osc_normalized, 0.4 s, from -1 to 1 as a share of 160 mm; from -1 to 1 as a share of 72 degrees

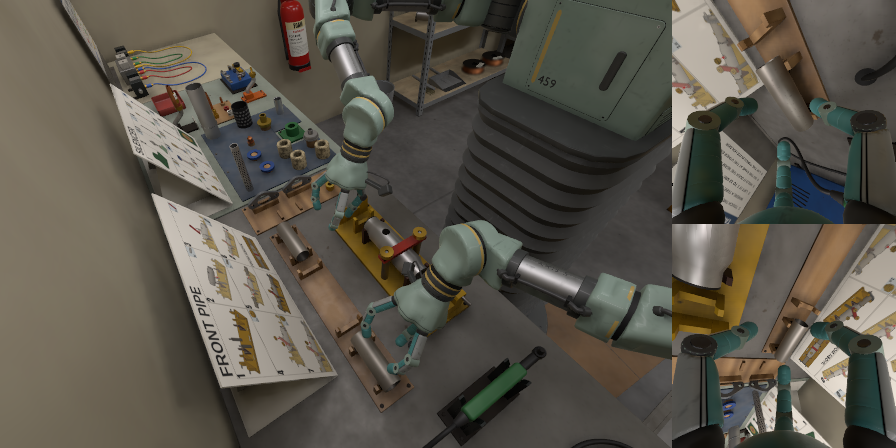R 536 -186 135, 40 0 -92, 91 -8 40, 68, tips 0 -42 147, 36 21 146, -36 21 147. L 606 107 86, 60 0 -80, -80 0 -60, 68, tips 0 42 147, 36 -21 147, -36 -21 147. Base. Camera 764 255 687, -30 -57 -76, -84 53 -7

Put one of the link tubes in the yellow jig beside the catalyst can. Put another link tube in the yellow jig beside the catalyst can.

[0.292, -0.258, -0.208, -0.022, -0.116, 0.032, 0.04, 0.000, 0.000, 0.000, 0.000, 0.000, 0.000, 0.000, 0.000, 0.000, 0.000, 0.000, 0.000, 0.000, 0.000, 0.000, 0.04, 0.000, 0.000, 0.000, 0.000, 0.000, 0.000, 0.000, 0.000, 0.000, 0.000, 0.000, 0.000]
